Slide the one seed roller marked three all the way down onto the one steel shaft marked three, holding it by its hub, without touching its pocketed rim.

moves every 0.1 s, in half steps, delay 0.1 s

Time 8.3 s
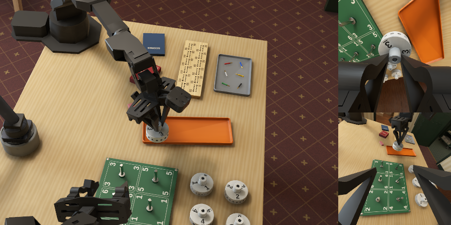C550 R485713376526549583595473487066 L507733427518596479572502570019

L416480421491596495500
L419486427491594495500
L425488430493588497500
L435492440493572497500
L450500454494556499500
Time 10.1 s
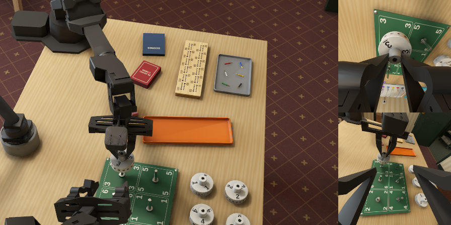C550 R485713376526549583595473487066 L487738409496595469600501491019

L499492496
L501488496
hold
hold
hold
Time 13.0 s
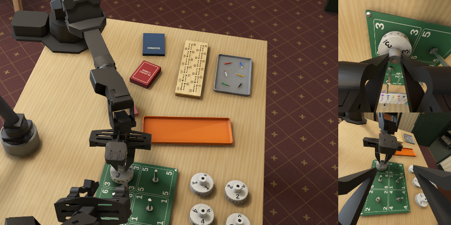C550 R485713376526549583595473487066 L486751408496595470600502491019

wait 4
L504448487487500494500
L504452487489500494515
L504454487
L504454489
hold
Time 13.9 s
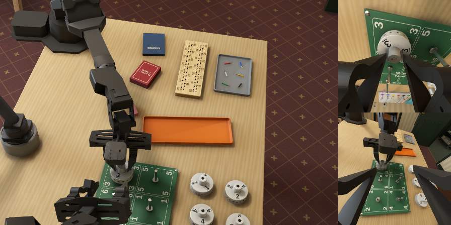C550 R485713376526549583595473487066 L487751408497595469600500491034

L503450491491500495511
L500426490489500496500
L500396490487500494514
L495362497486500490500
L491338510487500486512
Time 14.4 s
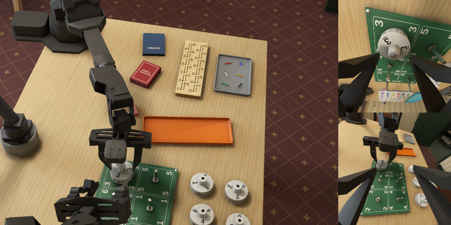C550 R485713376526549583595473487066 L487749408497595469600500492057

L481330532487500482500
L474342551488498480500
L474374559489498482500
L480404550489498484500
L487424533
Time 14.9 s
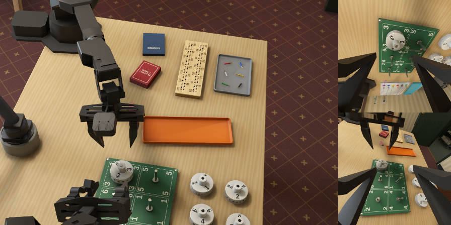C550 R485713376526549583595473487066 L483731416506595468599491492066

hold
hold
hold
hold
L498444500
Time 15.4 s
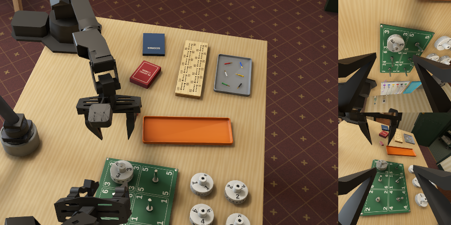C550 R485713376526549583595473487066 L483731418507595469599490492066

hold
hold
hold
hold
hold
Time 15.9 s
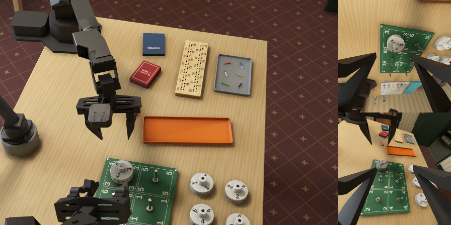C550 R485713376526549583595473487066 L482731418507595469599490492066

done
